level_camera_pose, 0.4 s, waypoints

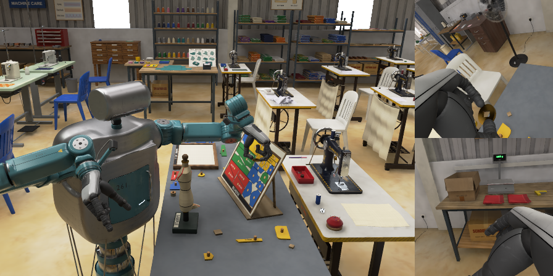R -222 496 813, 69 70 -18, -22 -3 -98, 63, tips 15 -6 125, 15 100 126, 6 44 74. L 187 528 1253, -6 99 -14, -90 1 43, 14, tips 18 -26 107, 18 -66 108, 6 -44 64. Base. Camera 854, 0 33 94, 100 -1 0
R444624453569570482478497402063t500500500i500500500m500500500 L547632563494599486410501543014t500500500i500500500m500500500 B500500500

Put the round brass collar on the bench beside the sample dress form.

Rm500500499 L538628581492599490423500564000t500498499i501505498
